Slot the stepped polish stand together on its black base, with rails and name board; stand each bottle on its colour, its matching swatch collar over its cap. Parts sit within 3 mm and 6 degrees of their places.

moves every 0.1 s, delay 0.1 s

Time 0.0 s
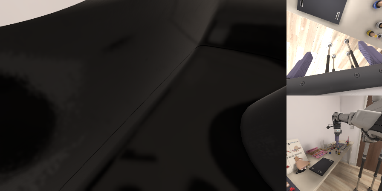C556 R427585294499600499564501577110e401548212 E450555

hold
E510497
E535491
E569482
E600474
E619469
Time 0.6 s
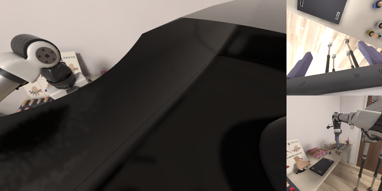C554 R438586304499600499576501565110e399549226 E459553

E619469
E600474
E565483
hold
hold
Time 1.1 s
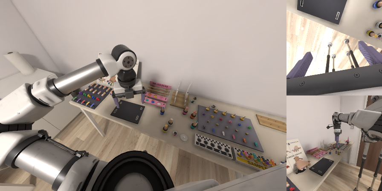C546 R483589321499600500598501519110e411552273 E488545

hold
hold
hold
hold
R514505509500503500493
R528511519500505500483
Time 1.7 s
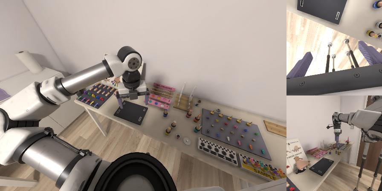C546 R486589321499600500599501516110e412552275 E490545

R542517529500508500500
R548519533500509500482
R552520535500510500500
R553521536501510500490
R553521537501511500500
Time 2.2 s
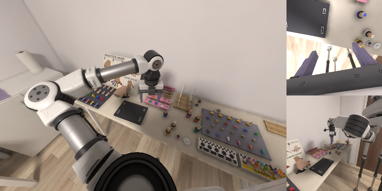C546 R509598337499600499600501501076e426552299 E490545

R552521537501511500490
R552521536500510500500
R553521536501510499489
R553521537501510499500
R552521537501510500490
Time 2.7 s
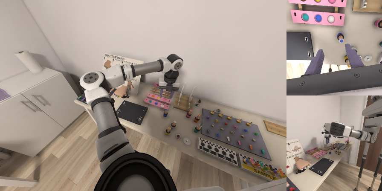C546 R539610358499600499598501481051e457558324 E490545

R552521536501510500500
R552521536501511499490
R551520536501510499500
R548519535501509500495
R540516529501508500500
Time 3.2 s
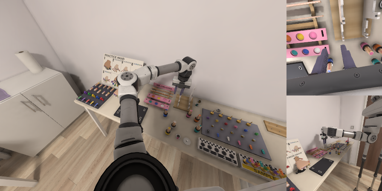C546 R563619374500600499594500466026e481564332 E490545

R530513521501506500500
R516506512
R506502505
R500500501500501499500
hold
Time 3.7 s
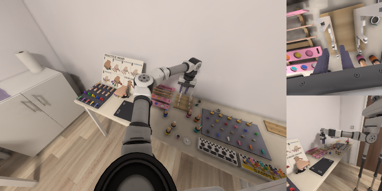C546 R574623381500600500591500459026e498567333 E490545

R500500500500500500500
R500501501
R500509503
R500518505501500500497
R501523504501500500497
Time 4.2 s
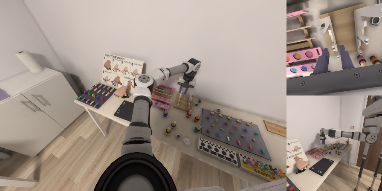C546 R574627382500600500591500459026e499569334 E490545

R500522502
R500520500
R499519500
R500512500
hold
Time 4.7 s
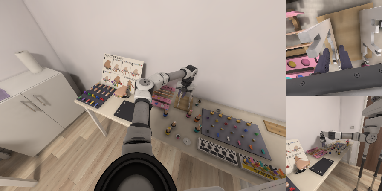C546 R574636383500600501591500459023e499573334 E490545

hold
R500500500500500500477
R500500500
hold
hold
hold
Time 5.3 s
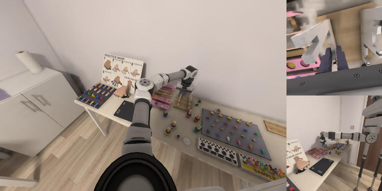C546 R574637383500600501591500459006e499574334 E490545

hold
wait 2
R500481500
R500460500
R500441501
R500434501
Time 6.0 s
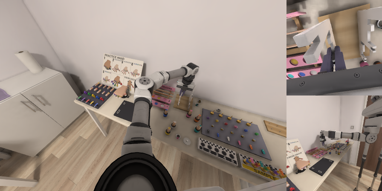C546 R574629383500600501591500459006e499570334 E490545

R500430501
R500429500
R500429500
R501436500
hold
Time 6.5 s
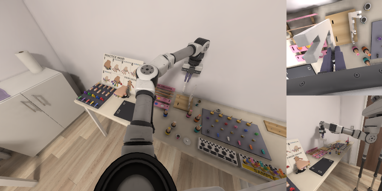C546 R574590383500600501591500458006e505550330 E490545

R500496500
R499509501
hold
R500501500
hold
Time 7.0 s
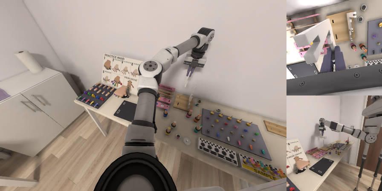C546 R574586383500600501591500458006e505550329 E490545

hold
hold
B500502497
B501506488
B502513475
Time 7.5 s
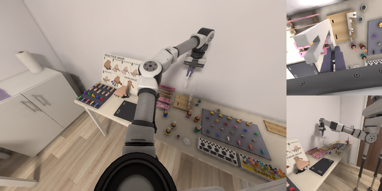C546 R574586383500600501591500458006e505550329 E490545

B503520461
B504527449
B505532439
B506535432
B506538426
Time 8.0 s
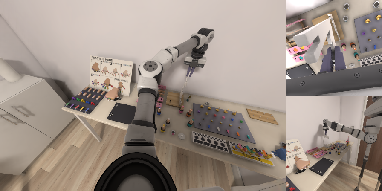C546 R574586383500600501591500458006e507550329 E490545

B506539424
B507539424
B507537427
B506535432
B505531440
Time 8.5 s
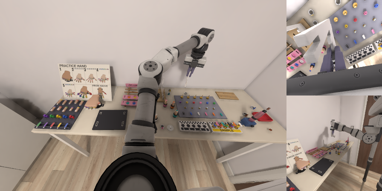C546 R574586383500600501591500458006e507550329 E490545

B504525450
B503519462
B502512476
B501506489
hold
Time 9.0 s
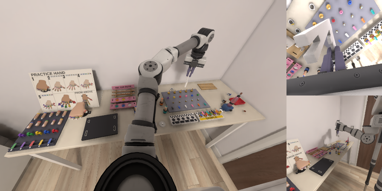C546 R574586383500600501591501458006e505550329 E490545

hold
R484504494500498501500
R467508487501497501500
R451511482501495501500
R444513478501494502500
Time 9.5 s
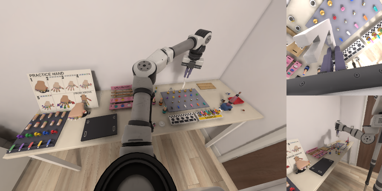C546 R565589380499600502592502461006e489550330 E490545

R440515476501494503500
R439515476501494502500
R438515476501494502500
R438515476501493503500
R438515476501493503500
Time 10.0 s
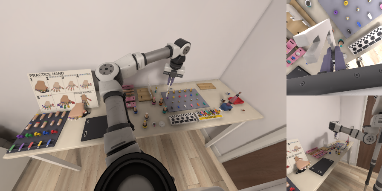C546 R538596369495600505595506471006e462550324 E490545

R438515475501493503500
R438515475501494503500
R438515476501494503500
R438515476502493503500
R438515476502493503500
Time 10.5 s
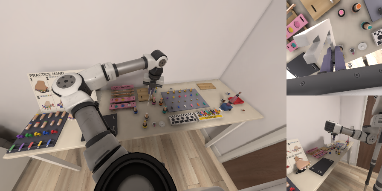C546 R506604357489599507598512482006e435552308 E490545

R438515476501494503500
R438515476501494502500
R438515476502493503500
R439515476502493503500
R439515476501494503500
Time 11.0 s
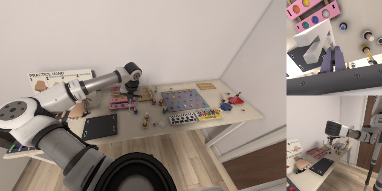C546 R473612345484598509598517495006e414556282 E490545

R438515477501494503500e481512444
R438515477502493503500
R438515476502493503500
R439515475502494503500
R439515476502494503500
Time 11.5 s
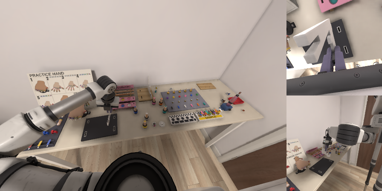C546 R442620333478597509597521507006e405561252 E490545

R440515477502494503500e501510453
R444514479501494503500e502511460
R457516483501495502500
R471517489501497502500
R486512494
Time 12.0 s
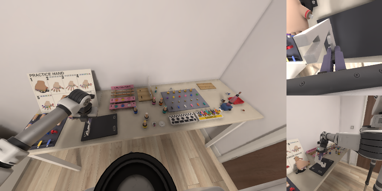C546 R413628322473596510595525517006e405566230 E490545

hold
R500500500
hold
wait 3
R501499501
hold
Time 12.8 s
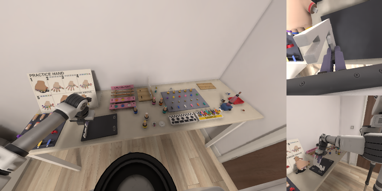C546 R409631320472596510595526518006e405568228 E490545

hold
hold
R494505501500499500500
R489509502499499500500
R491509502
R496506501
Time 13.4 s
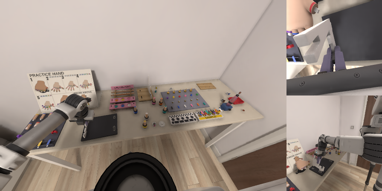C546 R407633321472596509595526519006e405568228 E490545

R500503499499500500500
R500502499498499500500
R499503501494498499500
R498505502491497498500
R498505503491498498500
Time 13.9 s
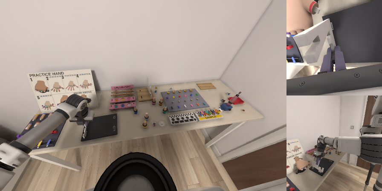C546 R406635322472596505595526519006e404569231 E490545

R499504502494498499500
R501503501497499499500
R501502501499500497500
R498501500501500491500
R495501499503500485500
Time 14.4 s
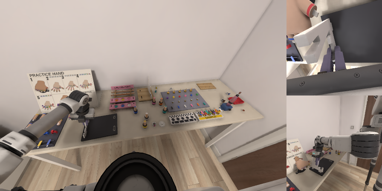C546 R405636323476597495595524519006e404569237 E490545

R492502498504500483500
R492502498503499484500
R495502499502499490500
R498501500501500496500
hold
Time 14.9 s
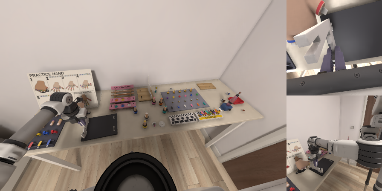C546 R402636322500600500598500520006e404574233 E490545

R500501500
hold
R500503500
R500505500
R500507500
R500507499500500500510
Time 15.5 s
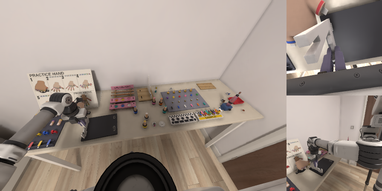C546 R402637322500600500598500520006e404574233 E490545

hold
R500505500
hold
R500497500
R500483500e500496500
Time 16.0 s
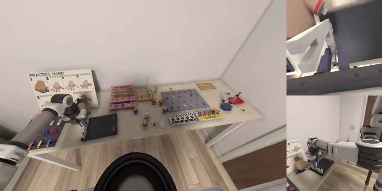C546 R402639322500600500598500520016e404575233 E490545

R499466500
R499449501
R503442503
R517450514
R533466525500500500503
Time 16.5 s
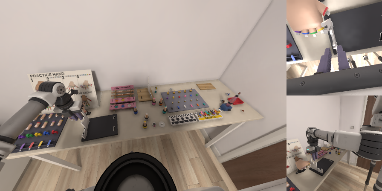C546 R403618323500600500598500520016e404568233 E490545

R545486535
R550499539
R551505540
R552506540500501500504
R552506540
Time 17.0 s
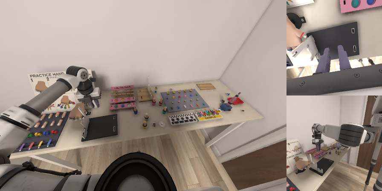C546 R430614343499600500598501520020e405562257 E490545

R552506541500501499500
R551505541
R552505540
R552505540500501500503
R552506540
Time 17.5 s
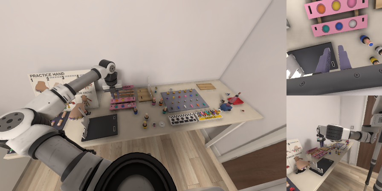C546 R457617364500600499598500518023e415562285 E490545

R551506540
R551506539
R551506539
R551506540501501500500
R551505540501501500503
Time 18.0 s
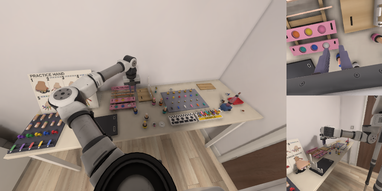C546 R481619383500600499598500518023e429563306 E490545

R551505540
R550506539
R548506537501501501500
R539504531
R529503523
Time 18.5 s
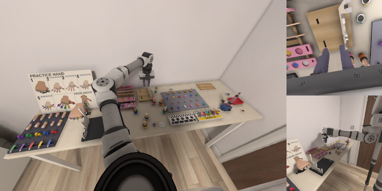C546 R509622404500600499599501516026e461566327 E490545

R514502513
R505501505
hold
hold
hold
R500511500
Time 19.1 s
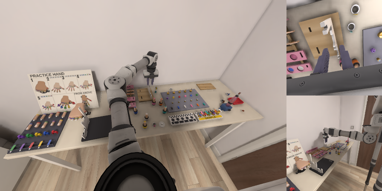C546 R512623407500600500599500516026e467567329 E490545

R500522500
R500527500
R500525500500500500497
R500523499
R500521499
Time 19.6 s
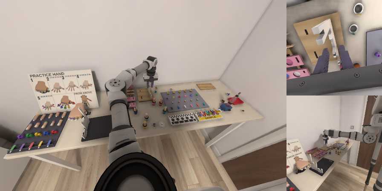C546 R513632407500600500599500516026e467572330 E490545

R500513500
hold
hold
R499499500500500500477
hold
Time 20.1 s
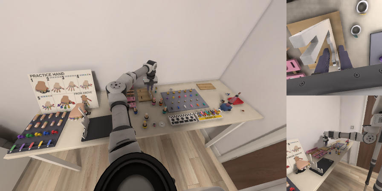C546 R513638407500600500599500516023e467575330 E490545

R500500500
hold
hold
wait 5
R500482500
R499462499
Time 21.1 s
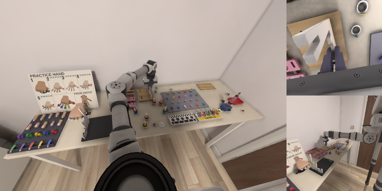C546 R513637407500600500599500516006e466573330 E490545

R496443496
R492436491500500499500
R483437482501499498500
R476444472502499497500
R467455462502499496500
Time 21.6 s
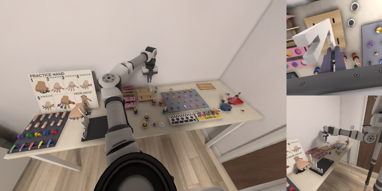C546 R509611403501600501599499517006e461561326 E490545

R462465455502499496500
R458475451503499495500
R457481449503499495500
R456483449502499495500
R456483449502499495500
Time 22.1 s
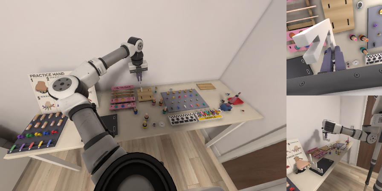C546 R490594380508599507598491518006e432553305 E490545

R456483449503499495500
R455483449503499495500
R455483448503499495500
R456485448503499495500
R456492448503499496500
